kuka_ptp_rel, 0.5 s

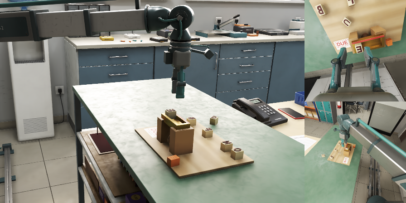R joints 36 95 155 155 0 -95 -23, 674 -446 176, 0 0 -100, -22 -98 0, 42. Torso joints 691. Base. Camera 196 -1323 469, 39 87 -31, 92 -40 3

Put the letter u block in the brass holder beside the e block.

PTP_REL {A1 -2.40, A2 -5.74, A3 11.1, A4 11.2, A5 0.20, A6 5.42, A7 32.97}
